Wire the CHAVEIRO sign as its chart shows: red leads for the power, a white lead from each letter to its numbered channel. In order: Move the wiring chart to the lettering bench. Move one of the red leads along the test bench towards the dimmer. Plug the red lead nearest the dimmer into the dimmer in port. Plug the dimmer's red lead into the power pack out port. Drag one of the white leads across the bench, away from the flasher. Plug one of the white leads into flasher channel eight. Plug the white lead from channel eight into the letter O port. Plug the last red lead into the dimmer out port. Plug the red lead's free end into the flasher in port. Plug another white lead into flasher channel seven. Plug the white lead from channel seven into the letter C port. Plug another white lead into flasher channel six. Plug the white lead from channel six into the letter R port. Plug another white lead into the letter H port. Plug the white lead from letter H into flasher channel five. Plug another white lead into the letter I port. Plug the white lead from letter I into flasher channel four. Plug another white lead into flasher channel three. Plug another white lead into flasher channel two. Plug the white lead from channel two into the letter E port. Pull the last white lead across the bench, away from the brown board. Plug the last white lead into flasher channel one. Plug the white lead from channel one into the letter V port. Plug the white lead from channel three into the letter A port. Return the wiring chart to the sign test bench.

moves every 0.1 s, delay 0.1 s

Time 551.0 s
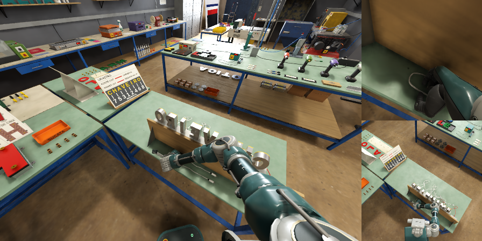C545 R480703351483598511555500583010t517529606i517565607m506544574r490540566l479539560e540607310 E489546

Ri501495500
Rt500502500i501495500
Ri501495500
Rt500502500i500495500
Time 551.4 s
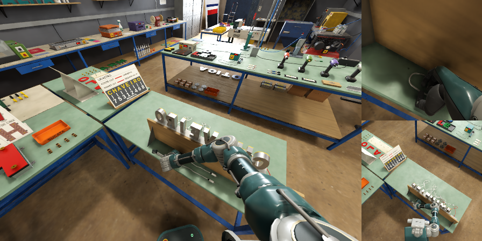C545 R480703351483598511555500583003t517533606i518560608m506544574r490540566l479539560e540607310 E489546

R500501498t500502500i500495500
Rt500503500i500495500
Rt500503500i501496500
Ri501496500
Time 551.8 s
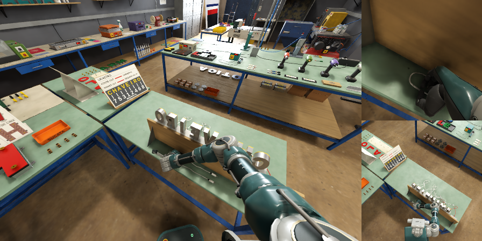C545 R480703351483598511555500583000t518536606i519554607m506544574r490540566l479539560e540607310 E489546

Rt500503501i501496500
Ri500496500
Rt499504500i500496499
Rt500501499i500498499
Rt500504498i501496497m500500498r500500499l500501498
